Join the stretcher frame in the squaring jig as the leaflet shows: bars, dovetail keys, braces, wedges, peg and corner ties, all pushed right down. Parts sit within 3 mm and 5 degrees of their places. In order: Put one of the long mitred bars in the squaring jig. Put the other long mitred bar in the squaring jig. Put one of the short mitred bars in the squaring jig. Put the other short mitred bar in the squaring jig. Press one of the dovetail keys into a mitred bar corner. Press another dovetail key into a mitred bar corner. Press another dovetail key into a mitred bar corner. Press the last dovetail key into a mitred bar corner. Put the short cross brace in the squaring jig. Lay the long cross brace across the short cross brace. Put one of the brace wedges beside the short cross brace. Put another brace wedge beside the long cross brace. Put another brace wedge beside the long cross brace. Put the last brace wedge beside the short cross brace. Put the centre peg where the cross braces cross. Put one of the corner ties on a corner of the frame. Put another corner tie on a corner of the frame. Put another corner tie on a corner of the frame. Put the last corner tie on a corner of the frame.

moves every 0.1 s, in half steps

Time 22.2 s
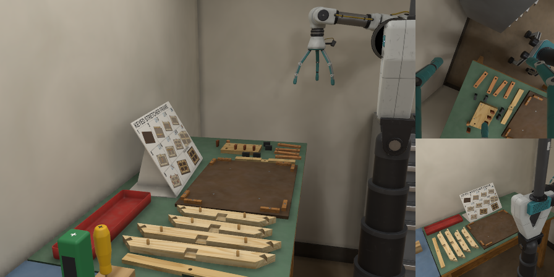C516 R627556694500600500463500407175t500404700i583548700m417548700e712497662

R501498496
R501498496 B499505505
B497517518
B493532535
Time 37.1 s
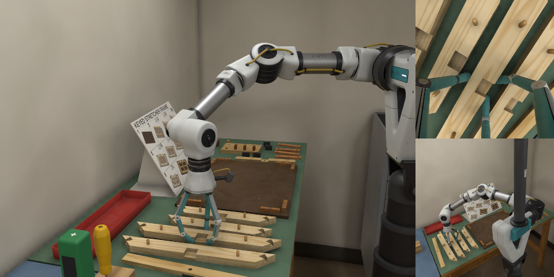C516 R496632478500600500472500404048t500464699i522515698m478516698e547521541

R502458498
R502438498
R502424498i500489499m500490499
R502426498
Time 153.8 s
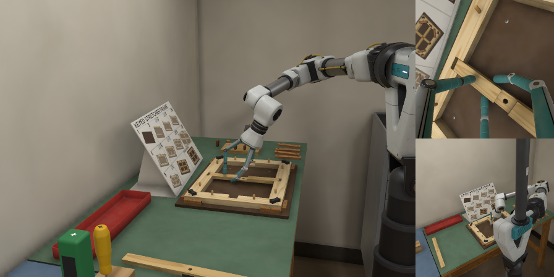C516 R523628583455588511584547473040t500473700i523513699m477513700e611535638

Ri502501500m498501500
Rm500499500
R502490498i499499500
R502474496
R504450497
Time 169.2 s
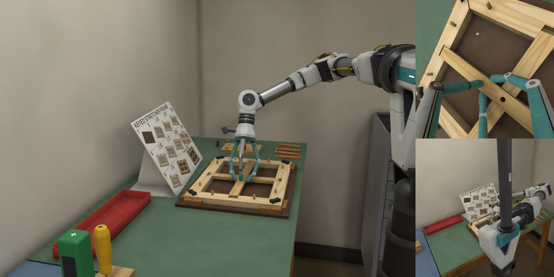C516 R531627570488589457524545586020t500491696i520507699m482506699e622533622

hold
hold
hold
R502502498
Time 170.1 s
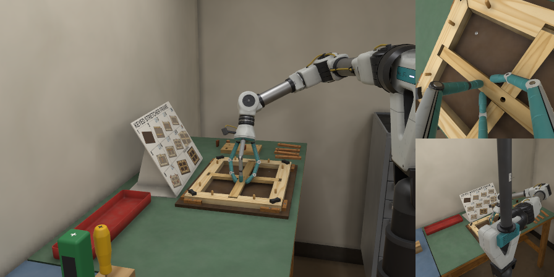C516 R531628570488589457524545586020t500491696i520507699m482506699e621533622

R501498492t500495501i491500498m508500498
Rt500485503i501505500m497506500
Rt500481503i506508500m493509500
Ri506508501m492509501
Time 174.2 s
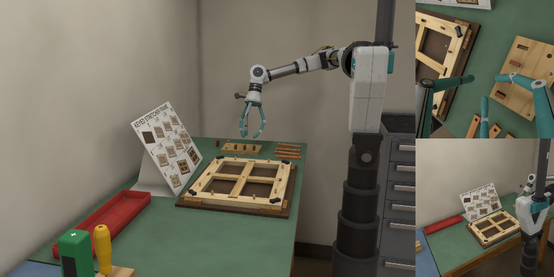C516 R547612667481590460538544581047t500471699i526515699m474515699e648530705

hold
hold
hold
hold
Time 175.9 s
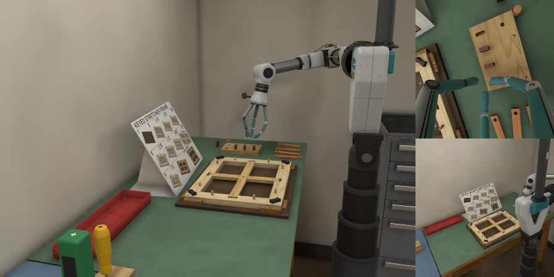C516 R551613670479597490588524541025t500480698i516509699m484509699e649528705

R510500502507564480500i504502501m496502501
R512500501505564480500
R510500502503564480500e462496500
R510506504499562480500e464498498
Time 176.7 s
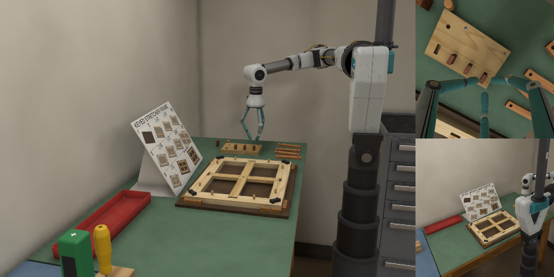C516 R555616673499600500597501475028t500480700i518510699m482510699e637528705

hold
R502502496
hold
hold
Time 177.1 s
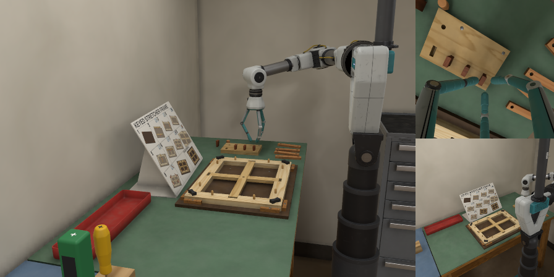C516 R556619673500600500596500472028t500480700i518510699m482510699e637528704

R500510494
R498524490
R498536490498500500500
R498538492
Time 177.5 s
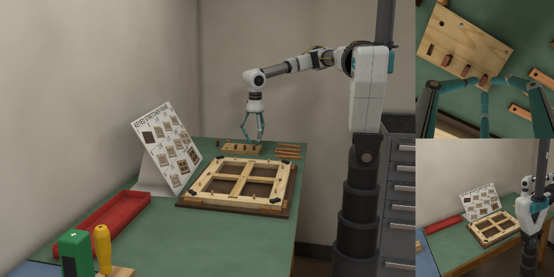C516 R555623672500600500596500472028t500480700i518510699m482510699e635529704

R500532496
R502520498
R502510498
hold
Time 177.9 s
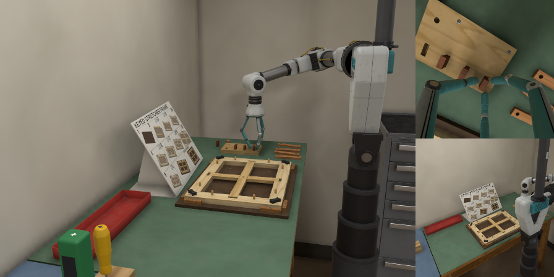C516 R555627672500600499596500472028t500480700i518510699m482510699e635531704

hold
Rt500503500i499499501m501499501
Rt500505500i497498501m503498501
Rt500506500i496498500m504498500
Rt500506500i495497500m505497500
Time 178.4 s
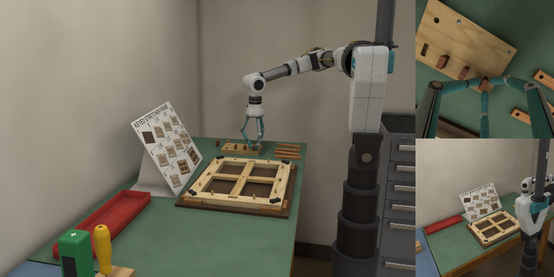C516 R555627672500600499596500472021t500485700i515508700m485509700e635531704

Rt500505500i495497500m505497500
Rt500506500i495497500m505497500
Rt500503499i497498499m503498499
Rt500507497i494495497m508495496
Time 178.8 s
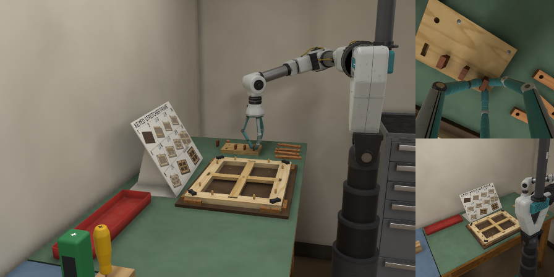C516 R555627672500600499596500472014t500488701i511507700m488508700e635531704

Rt500509496i492494496m510493495
R502496496t500510496
R502494496t500508497i497494498m501494499
R502488496t500507498i498496499m502496499
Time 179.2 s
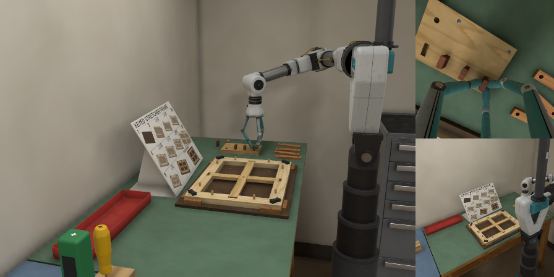C516 R555627672500600499596500472008t500488699i507507698m494507698e635531704

R502482498
R502474498
R502466498
R502452498
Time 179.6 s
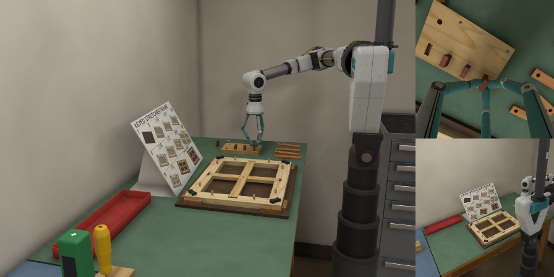C516 R555624672500600499596500472008t500488699i507507698m494507698e635530704

R502442498
R500442496
R502456496
R500472496
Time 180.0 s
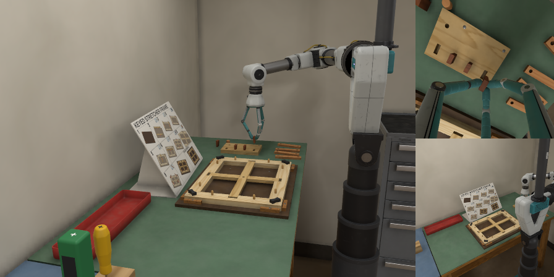C516 R555615671500600499596500472008t500488699i507507698m494507698e637528704

hold
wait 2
R502498498
hold
hold
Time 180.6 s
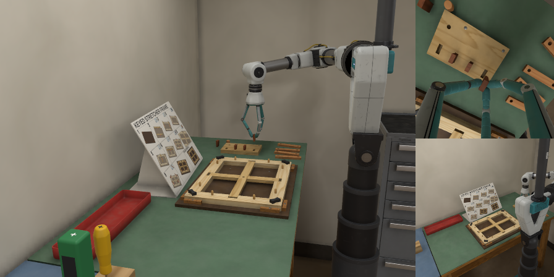C516 R555614672500600499596500472008t500488699i507507698m494507698e637528704

hold
R502498498
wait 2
R503498482
R506498460
R510498425502500502500
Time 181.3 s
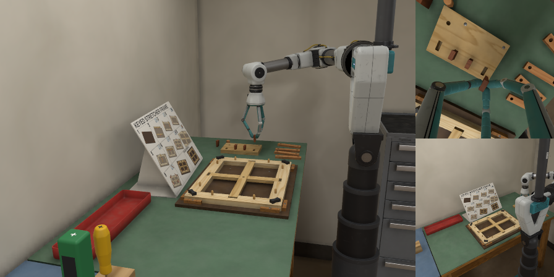C516 R556614668500600499596500472008t500488699i507507698m494507698e636528704

R513496399e466496496
R516496377
R515496365
R517498361
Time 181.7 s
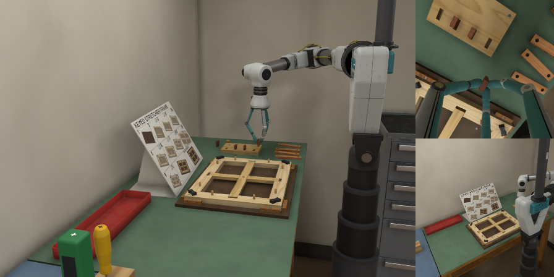C516 R558614648499600501596501472008t500488699i507507698m494507698e628528703

R517498359500500502500
R517498361
R519498359e398510463
R519498359e390510453
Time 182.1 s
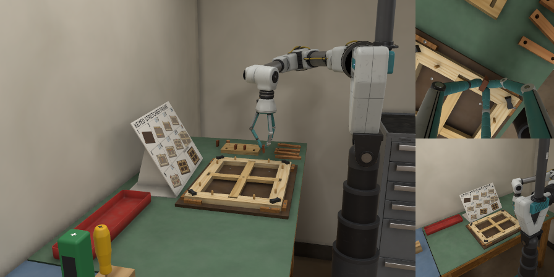C516 R560614625498600501596502472008t500488699i507507698m494507698e611530699

R519498359500500500500e381506442
R517498359500500502500
R519498361
R519498361
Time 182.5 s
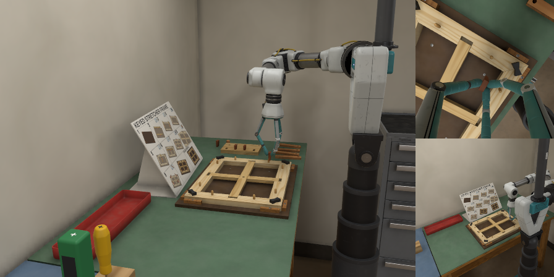C516 R563614602497600501596503472008t500488699i507507698m494507698e589531687

R519498361500500502500
R517498361
R515500365
R514508385e423514394
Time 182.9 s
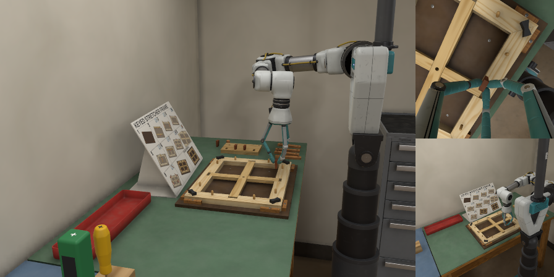C516 R565614582496600502596504472008t500488699i507507698m494507698e569535668

R514516411500500502500i497496499m501495499e446516415
R509526445
R507530470
R503524488
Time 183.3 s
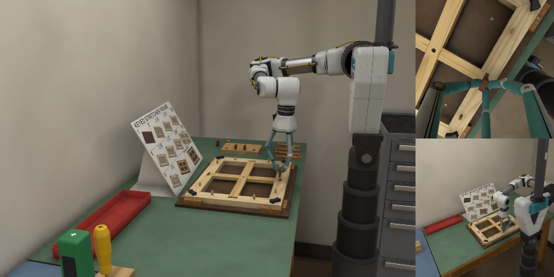C516 R567618570496600502596505472008t500488700i506507698m493507698e562538656

R502512496
hold
hold
hold
R502504498502500500500
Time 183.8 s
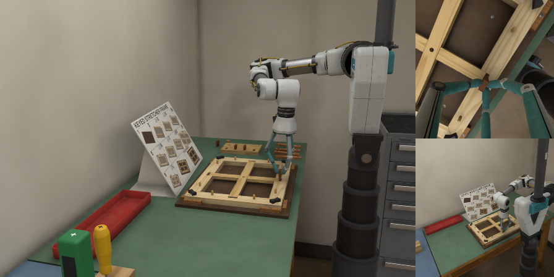C516 R567619570496600502596505472008t500488700i506507698m493507698e562539656

R502510498504498500500
R502516498
R502516496i498495498
hold
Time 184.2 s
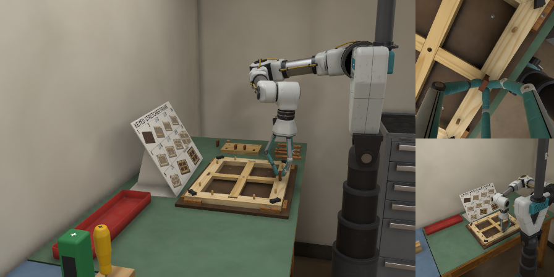C516 R567622570496600503596505473008t500488700i506507698m493507698e561540655

R502504498
hold
hold
R502506498
R500512498t500505498i499496499m501497499
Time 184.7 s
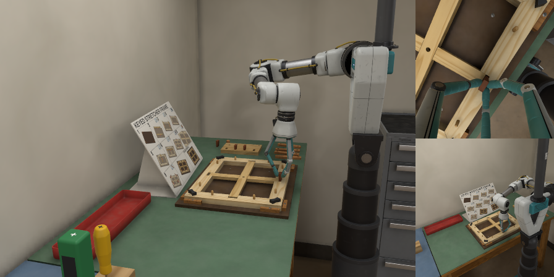C516 R567622570496600503596505473008t500488700i506507698m493507698e561541655

Rt500502500i500499500m501499500
Rt500499500i501500500m499500500
R502500496t500499500i501501500m498501500
Rt500498500i502501500
